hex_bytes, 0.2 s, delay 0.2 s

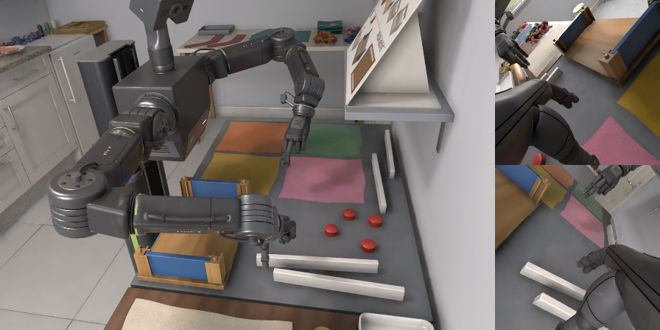R 15 593 623, 4 100 4, 41 -6 91, 81, tips 13 -10 103, 20 89 104, 6 89 105, -8 34 56, -18 33 50. L 90 587 1005, -3 100 4, 44 -2 90, 81, tips 12 10 103, 20 -88 105, 6 -89 105, -8 -34 56, -18 -33 50. Base. Camera 713, -4 52 85, 100 7 0

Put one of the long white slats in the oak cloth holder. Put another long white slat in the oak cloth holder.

7B189E8797608397CD000800800800800800800800800800800800800800800800800800800800800800000800800800800800800800800800800800800800800800800800800
